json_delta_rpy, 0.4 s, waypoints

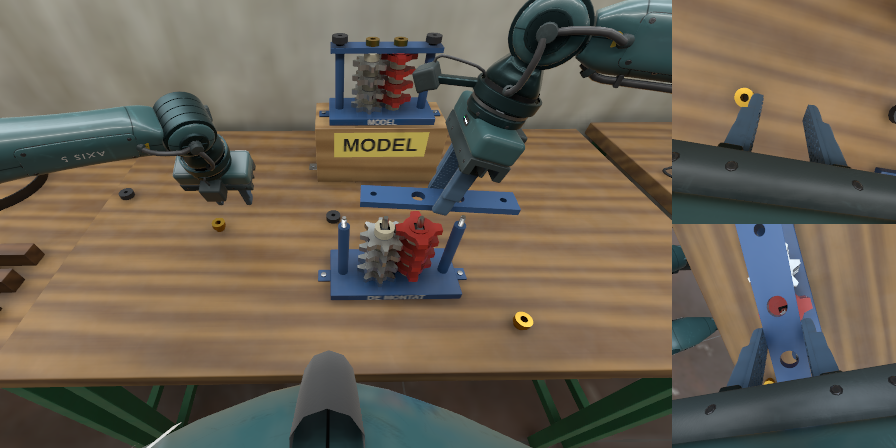R 442 -150 193, 2 25 -97, 100 -9 0, 36. L 564 179 86, 39 0 -92, -1 -100 0, 42. Base. Camera 110 -1 480, 70 -1 -72, -2 -100 0

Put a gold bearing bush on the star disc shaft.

{"right": {"position": {"x": 2.5, "y": 38.9, "z": -18.5}, "rotation": {"roll": 0.5, "pitch": 0.1, "yaw": 4.9}, "grip": 0.00}, "left": {"position": {"x": 4.0, "y": 46.2, "z": -30.6}, "rotation": {"roll": 0.0, "pitch": -2.0, "yaw": -0.1}}, "base": {"forward": -0.2, "left": 0.1, "turn_left": 0.0}}
